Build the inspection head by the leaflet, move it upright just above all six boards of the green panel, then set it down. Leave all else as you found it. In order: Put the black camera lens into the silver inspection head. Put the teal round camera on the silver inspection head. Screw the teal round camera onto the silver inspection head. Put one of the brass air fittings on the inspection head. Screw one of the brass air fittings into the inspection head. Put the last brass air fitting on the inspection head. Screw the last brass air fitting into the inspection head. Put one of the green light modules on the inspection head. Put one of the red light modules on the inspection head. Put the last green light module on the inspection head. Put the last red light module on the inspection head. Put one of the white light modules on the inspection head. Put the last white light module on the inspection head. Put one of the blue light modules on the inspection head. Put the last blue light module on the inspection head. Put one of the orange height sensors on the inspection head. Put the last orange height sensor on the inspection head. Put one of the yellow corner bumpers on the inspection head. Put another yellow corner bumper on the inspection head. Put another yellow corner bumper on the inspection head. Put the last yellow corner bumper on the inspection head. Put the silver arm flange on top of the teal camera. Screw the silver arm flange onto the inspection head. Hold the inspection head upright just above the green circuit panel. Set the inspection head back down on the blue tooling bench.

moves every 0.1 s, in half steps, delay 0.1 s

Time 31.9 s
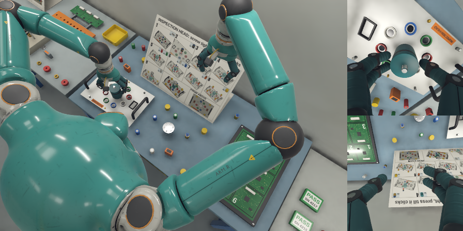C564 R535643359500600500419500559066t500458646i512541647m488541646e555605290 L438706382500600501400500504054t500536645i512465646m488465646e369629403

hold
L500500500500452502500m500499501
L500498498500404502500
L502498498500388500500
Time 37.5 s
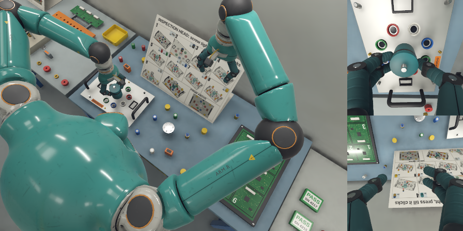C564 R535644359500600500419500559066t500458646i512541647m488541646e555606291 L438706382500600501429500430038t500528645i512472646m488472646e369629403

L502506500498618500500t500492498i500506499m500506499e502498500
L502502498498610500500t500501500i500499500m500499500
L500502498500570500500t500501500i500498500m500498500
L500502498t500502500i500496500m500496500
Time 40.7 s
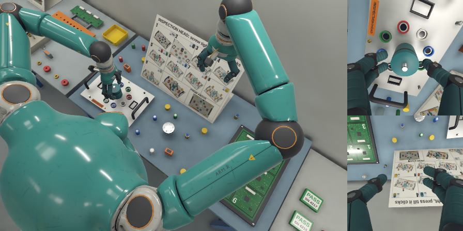C564 R535643359500600500419500559066t500458646i512541647m488541646e555605290 L438706383500600500520500598062t500540645i512461646m488461646e369631403

L498500500500386500500t500496500i500504500m500504500
L498500500500386500500t500488500i500512500m500512500
L500500500500394500500
L498500500500432502500t500489500i500512500m500512500
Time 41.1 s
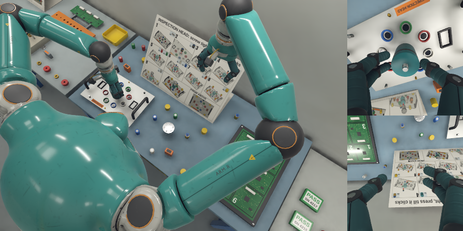C564 R535643359500600500419500559066t500458646i512541647m488541646e555606291 L438706383500600500440500580048t500533645i512468646m488468646e368632403

L500500500t500499500i500501500m500501500
Lt500490497i500506498m500506498
Lt500479493i500514496m500514496
L500502500500508500500t500473490i500519494m500519494
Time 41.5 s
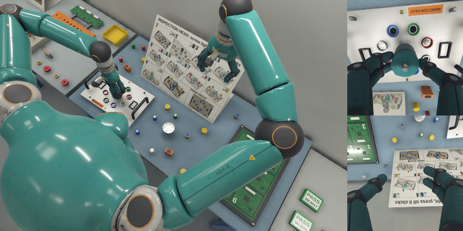C564 R535643359500600500419500559066t500458646i512541647m488541646e555606291 L438706383499600500425499566040t500530645i512472646m488472646e368633403

L500504498500548498500e502494498
L500508498500590498500t500471489i500522493m500522493
L502508498500612500500
L502508498500616502500
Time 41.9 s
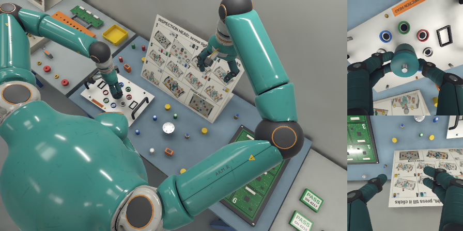C564 R535643359500600500419500559066t500458646i512541647m488541646e555605290 L438706383500600501461499592038t500529645i512473646m488473646e368632403

L502508498498616500500i500521494m500521494e506498501
L502508498498616500500
L502508498500616500500
L502508498500616500500
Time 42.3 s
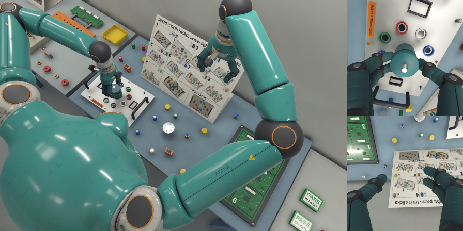C564 R535643359500600500419500559066t500458646i512541647m488541646e555606291 L438706383500600500545500589038t500528644i512473646m488473646e369631403

L502508498498616500500e504498501
L503508496498618500500e504496501
L501508496500616500500e504500501
L501508496500616500500e504502503
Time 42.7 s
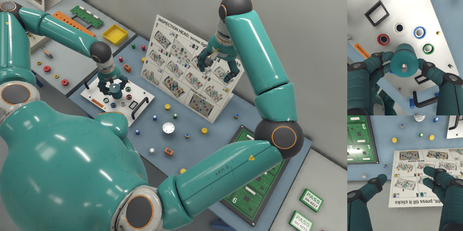C564 R535643359500600500419500559066t500458646i512541647m488541646e555605290 L439706383499600500597500524038t500528644i512472646m488472646e369630403

L501508496500616500500e504502503
L500508498498616500500e502500500
L500508498498618500500
L498508498498616500500
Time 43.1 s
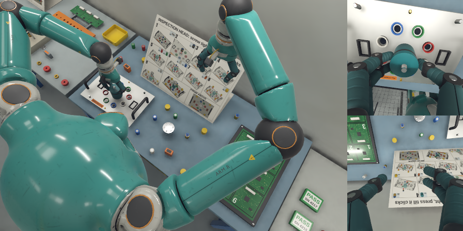C564 R535643359500600500419500559066t500458646i512541647m488541646e555606291 L439706382499600500581501441038t500528644i512472646m488472646e370630403

L498508498498616500500
L500508498498616500500e502498500
L500508498500616500500e502496500
L500508498498618500500e502498500
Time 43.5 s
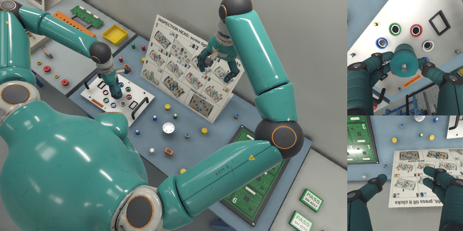C564 R535643359500600500419500559066t500458646i512541647m488541646e555606290 L438706382499600501508501400038t500528644i512472646m488472646e370629403

L500508500498618500500
L500508500498616500500
L500508500498616500500
L500508500498618500500t500479493i500517495m500517495e504498501
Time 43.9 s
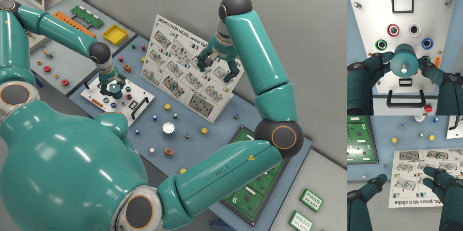C564 R535643359500600500419500559066t500458646i512541647m488541646e555606291 L438706382500600501429500430038t500528644i512472646m488472646e369629403

L500504500500616500500t500493498i500506499m500506499e504494501
L500502498500608502500t500501500i500499500m500499500
L500502498500568502500t500502500i500498500m500498500
Lt500502500i500497500m500497500
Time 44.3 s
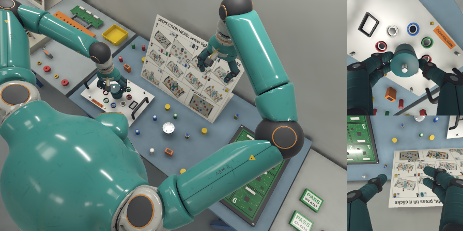C564 R535643359500600500419500559066t500458646i512541647m488541646e555606291 L438706382499600501400499501042t500530645i512471646m488471646e369628403

L500500500t500503500i500496500m500496500
Lt500509500i500491500m500490500
Lt500508501m500492501
hold
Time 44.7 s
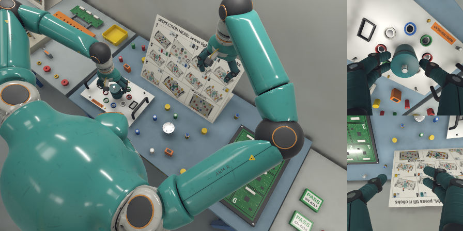C564 R535643359500600500419500559066t500458646i512541647m488541646e555606290 L438706382499600501400499506054t500537645i512465646m488464646e370628403

Lm500498500
L500500500500486500500
L500500500500442500500
L500500498500402500500i500499501
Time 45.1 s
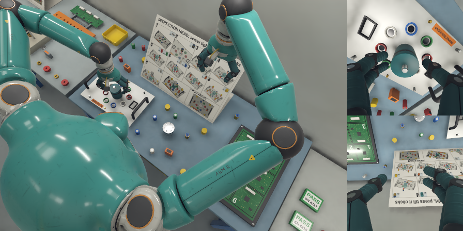C564 R535643359500600500419500559066t500458646i512541647m488541646e555606290 L438706382499600501400499496061t500540646i512462646m488461647e370628403

L500500498500386500500e500498500
L500500498500384500500
L500500500500382500500
L500500498500384500500
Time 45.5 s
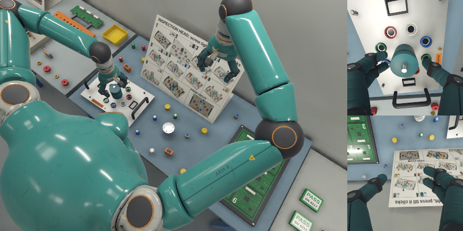C564 R535643359500600500419500559066t500458646i512541647m488541646e555605290 L438706382499600500437500422062t500540646i512461647m488461646e370628403

L502500500500384500500e502500500
L502500500500382500500
L502500500502382500500
L500502500502384500500
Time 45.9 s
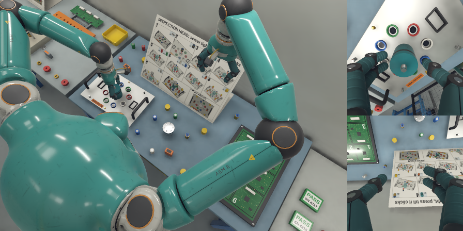C564 R535643359500600500419500559066t500458646i512541647m488541646e555606291 L439706382499600500521500402062t500540646i512461647m488461646e370629403

L502500500500384500500e500500500
L502500500500384500500
L502500500500382500500
L500502500500382500500
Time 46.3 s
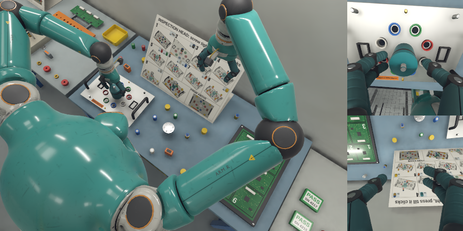C564 R535643359500600500419500559066t500458646i512541647m488541646e555605290 L439706382499600500589501453062t500540646i512461647m488461646e370630403

L500500502500384500500e500498500
L500500502502382500500
L500500502502382500500
L498500502500382500500
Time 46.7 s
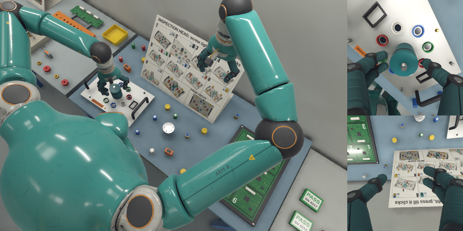C564 R535643359500600500419500559066t500458646i512541647m488541646e555606291 L439706382500600501592500539062t500540646i512461647m488461646e370630403

L498500502500384500500e498500500
L500500500500382500500
L500500500500382500500
L500500500500382500500t500494500i500506500m500506500
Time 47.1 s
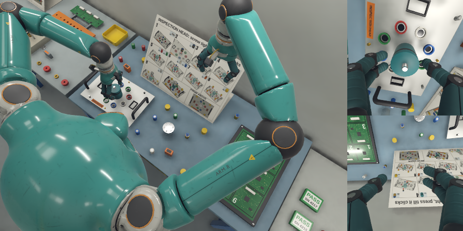C564 R535643359500600500419500559066t500458646i512541647m488541646e555606291 L439706383500600500528500596062t500540646i512461647m488461646e369631403

L498502500500384500500t500488500i500512500m500512500e498498500
L498500500500398500500t500488500i500512500m500512500
L500500500500442500500t500489500i500512500m500512500
Lt500496499i500503499m500502500
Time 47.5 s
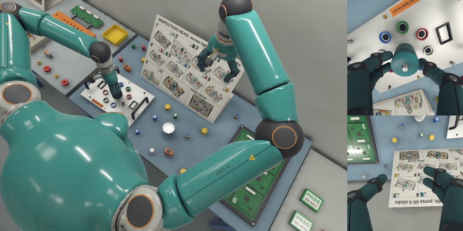C564 R535643359500600500419500559066t500458646i512541647m488541646e555606291 L438706383500600501452499588042t500531646i512471647m488471647e369631403

Lt500485495i500510497m500508498
Lt500474490i500518494m500516495
L500502500500514500500t500472488i500520493m500519493
L500506498500558500500t500470488i500523493m500522493
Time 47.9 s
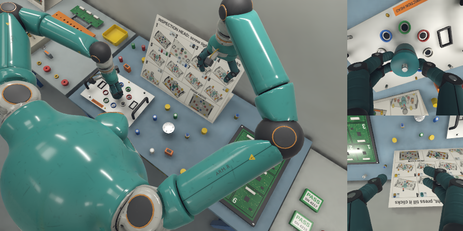C564 R535643359500600500419500559066t500458646i512541647m488541646e555606291 L438706383500600500451499587039t500529645i512472647m488473646e369631403

L500508498500598500500
L502508498500614500500i500523493e504498501
L502508498500618500500e506496501
L502508498500620500500e506498501
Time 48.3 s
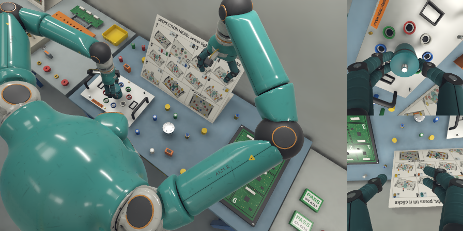C564 R535643359500600500419500559066t500458646i512541647m488541646e555606291 L438707383500600501519499598038t500528645i512472646m488473646e369631403

L502508498500618502500
L502508498500618500500
L502508498500618500500
L500508498500618500500e504498501
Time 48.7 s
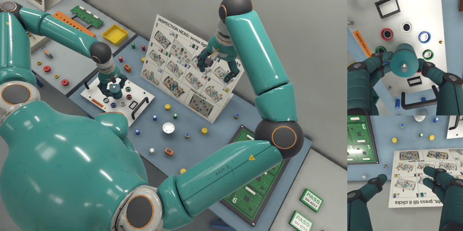C564 R535643359500600500419500559066t500458646i512541647m488541646e555606291 L439707383500600500588500547038t500528645i512472646m488473646e369631403

L502508498500618500500e504496501
L502512498498618500500e504502501
L500516498498618500500e504504503
L500516498500618500500e504504503
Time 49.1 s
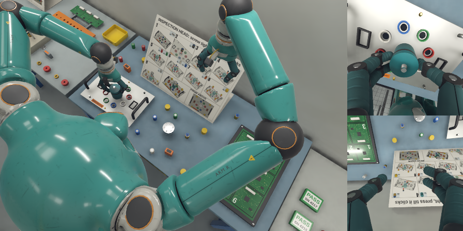C564 R535643359500600500419500559066t500458646i512541647m488541646e555605290 L439707382499600500593501462038t500527644i512472646m488472646e370630403

L500514498498618500500e502504500
L500514498498618500500e500504500
L500514498498612500500e502504502
L500514500498592500500e502504502
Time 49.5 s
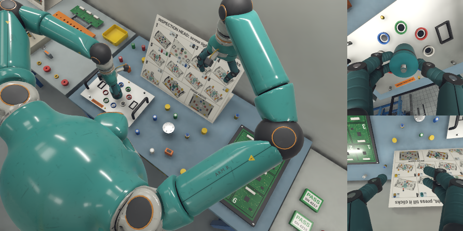C564 R535643359500600500419500559066t500458646i512541647m488541646e555605290 L438707382499600501531501405038t500527644i512472646m488472646e370629403

L502514500498570500500e502504500
L502514498498550500500
L502514498498536500500
L502514498498532500500
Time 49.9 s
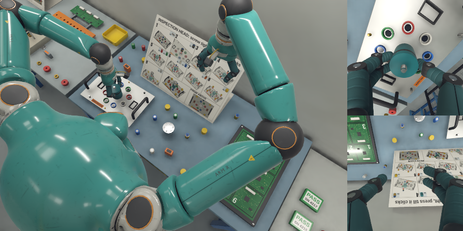C564 R534643359500600500419500559066t500458646i512541647m488541646e555605290 L438707382499600501485501401038t500527644i512472646m488472646e370628403

L502514498498532500500
L502514498498532500500
L502514498498532500500
L502514498498524500500
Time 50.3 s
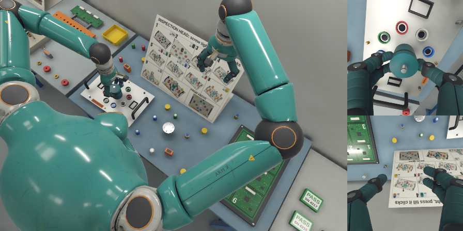C564 R535643359500600500419500559066t500458646i512541647m488541646e555606291 L438707382500600501465501406038t500527644i512472646m488472646e370628403

L502514498500516500500
L502514498500514500500
L502514498498516500500
L502512498498516500500
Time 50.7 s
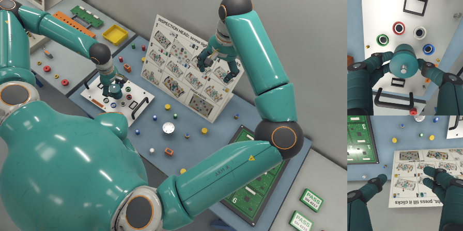C564 R535643359500600500419500559066t500458646i512541647m488541646e555606290 L438707382500600501456501410038t500527644i512472646m488472646e370628403

L502512498498514500500
L502512498500514500500
L502512498500516500500
L502512498498516500500
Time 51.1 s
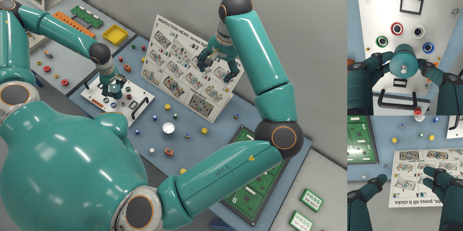C564 R535643359500600500419500559066t500458646i512541647m488541646e555605290 L438707382500600501450501413038t500527644i512472646m488472646e370628403

L502512498498516500500
L502512498500516500500
L502512498500516502500
L502512498498516502500
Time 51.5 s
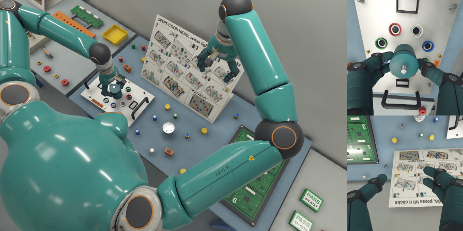C564 R535643359500600500419500559066t500458646i512541647m488541646e555605290 L438707382500600501444501417038t500527644i512472646m488472646e370629403

L502512498498516500500
L502512498500516500500
L502512498500516500500
L502512498498516500500
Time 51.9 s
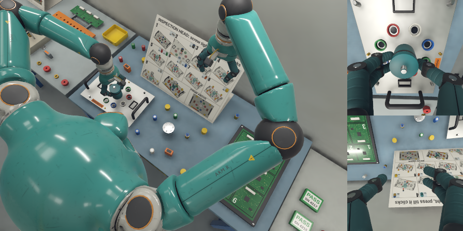C564 R535643359500600500419500559066t500458646i512541647m488541646e555605290 L438707382499600501439500421038t500527644i512472646m488472646e370629403

L502512498498516500500
L502512498498518500500
L502500500500500500500
hold
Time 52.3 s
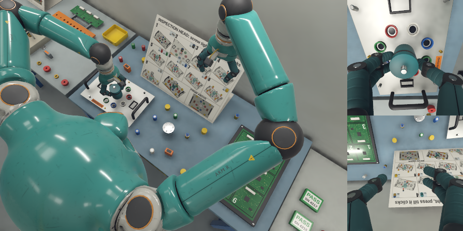C564 R535643359500600500419500559066t500458646i512541647m488541646e555605290 L438707382500600500434500425038t500527644i512472646m488472646e370629403

hold
hold
hold
R504506501t500501500i500499500m500499500 Lt500473490i500522493m500522493
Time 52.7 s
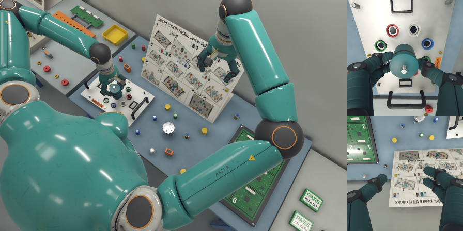C564 R535643359500600500419500559066t500458646i512541647m488541646e555605290 L438707382499600501437500423038t500527644i512472646m488472646e370629403

R512530500500496500500t500509500i500491500m500491500 Lt500487497i500511498m500511498
R522560500500490500500t500512500i500488500m500488500 Lt500501500i500500501m500500501
R539588498500484500500t500512500i500488500m500488500 Lt500501500i500498500m500498500
R553604499500478500500t500511500i500488500m500488500 L500502500t500502500i500497500m500497500
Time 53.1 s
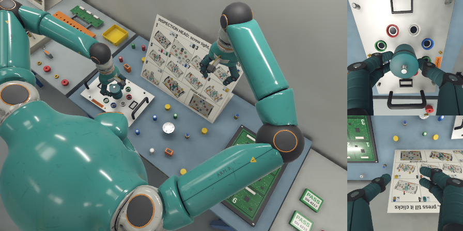C564 R538652359500600500416500554048t500467646i512532647m488532647e557609289 L438707382500600501436500423041t500529645i512471647m488471647e370629403

R563608499500472500500t500508498i500494499m500494499e523552482 L500500500t500503499i500496499m500497499
R571600498500468500500t500503500i500497500m500498500e519546483 L500492502t500501500i500498500m500499500
R587582499500466500500t500506499i500495499m500496499e515542484 L500466502500496500500
R600570497500466500500t500514496i500489497m500489497 L498442510500486500500t500500501
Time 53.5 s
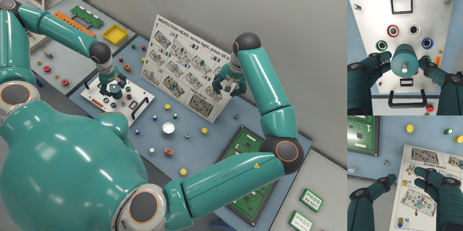C564 R553674359500600500406500535032t500476645i512524646m488525646e562620285 L438705382500600501436500423047t500532644i512468647m488468646e370628403

R594576496500468498500t500502500i500498500m500498500 L501440543500460500500
R574594496500470498500t500495501i500503501 L499454577498432500500t500501500
R549610500500472500500 L500480606498416500500t500501500
R526612500500478498500t500496501m500502501 L501504616498416500500m500499500
